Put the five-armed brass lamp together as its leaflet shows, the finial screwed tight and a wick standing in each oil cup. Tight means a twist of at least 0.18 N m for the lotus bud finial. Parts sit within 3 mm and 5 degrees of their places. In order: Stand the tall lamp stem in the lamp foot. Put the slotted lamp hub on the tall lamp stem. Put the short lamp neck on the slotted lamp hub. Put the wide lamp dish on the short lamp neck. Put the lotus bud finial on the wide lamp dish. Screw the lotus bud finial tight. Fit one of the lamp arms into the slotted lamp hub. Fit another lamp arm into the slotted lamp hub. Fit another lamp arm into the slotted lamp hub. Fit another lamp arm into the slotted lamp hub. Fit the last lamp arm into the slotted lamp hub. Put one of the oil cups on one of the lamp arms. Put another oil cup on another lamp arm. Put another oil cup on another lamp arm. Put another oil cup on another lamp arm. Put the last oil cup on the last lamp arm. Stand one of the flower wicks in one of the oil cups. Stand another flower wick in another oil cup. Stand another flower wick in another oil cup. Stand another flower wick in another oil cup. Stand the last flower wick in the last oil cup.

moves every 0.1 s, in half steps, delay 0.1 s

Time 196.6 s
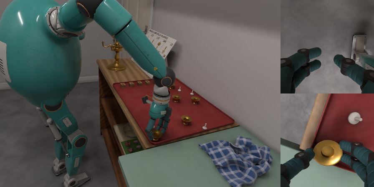C529 R522620381499600500566500575039t500472647i512527647m488528647e468510382 L348727567500600500570500428020t500519646i512482647m488482647e325599582

R500486500t500508498i500494499m500493499
R500472500m500493498e479498490
R500468500
R500470500
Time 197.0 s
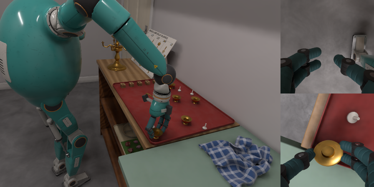C529 R522617381499600500566500575038t500473646i512527647m488528647e466509381 L348727567500600500570500428020t500519646i512482647m488482647e325599583

R500482500
hold
R500500500
hold
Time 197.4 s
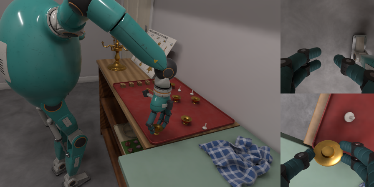C529 R522613381499600500566500575038t500473646i512527647m488528646e463508380 L348727567500600500570500428020t500519646i512482647m488482647e325599583

R498498504
R495492521500498500500
R491482542500494500500
R486468572500490500500
R481460596500488500500
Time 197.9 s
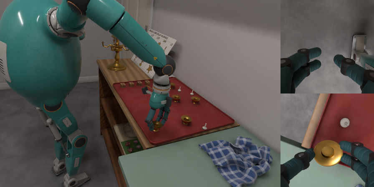C529 R521611385500600500565500576038t500473646i512527647m488528646e462507380 L348727567500600500570500428020t500519646i512482647m488482647e325599583

R478456607501486501500e487490498
R478454613501484501500e496496498
R479452614501484501500e506498503
R478454613501484501500e515502507
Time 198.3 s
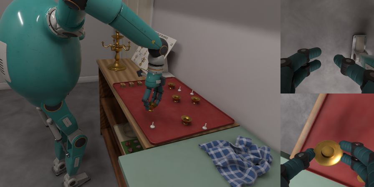C529 R517601408500600500556500583038t500473646i512527647m488528646e459504379 L348727567500600500570500428020t500519646i512482647m488482647e325599583

R476454614501484501500e527506510
R476452614501484501500e536508515
R478454613501484501500
R478456613501484501500
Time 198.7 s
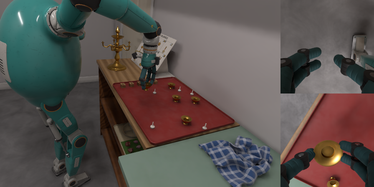C529 R512590433500600500546500589038t500473646i512527647m488528646e464505382 L348726567500600500570500428020t500519646i512482647m488482647e325598583

R478454613501486501500
R476458614501486501500
R476462617501484501500
R476466617501484501500
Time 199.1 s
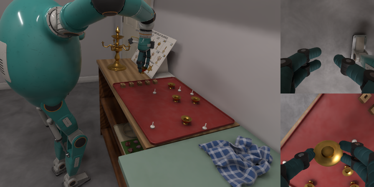C529 R507581458499600500535500594038t500473646i512527647m488528646e478508390 L348727567500600500570500428020t500519646i512482647m488482647e325599583

R476470617501484501500
R476474620501484501500e573510599
R476478620501484501500e563502609
R476482620501484499500e553504613
